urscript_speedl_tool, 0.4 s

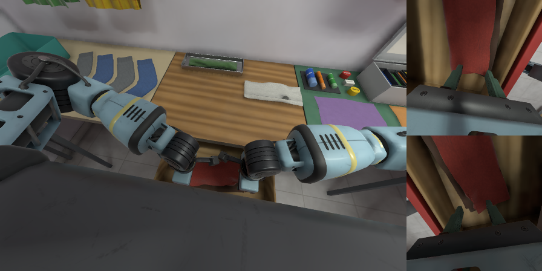R 136 509 111, 1 100 0, 20 0 98, 52. L -55 509 131, 0 100 0, -19 0 -98, 52. Base. Head 10 60. Camera 1239, 0 87 50, 100 0 0

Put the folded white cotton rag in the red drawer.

speedl(in_tool([0.001, 0.009, -0.059, -0.01, 0.00, 0.00]), a=5) # right
rq_move(134) # right
speedl(in_tool([0.000, -0.004, -0.058, 0.01, 0.00, 0.00]), a=5) # left
rq_move(134) # left
set_base([0.000, 0.000, 0.000])
set_head([0.00, 0.00])
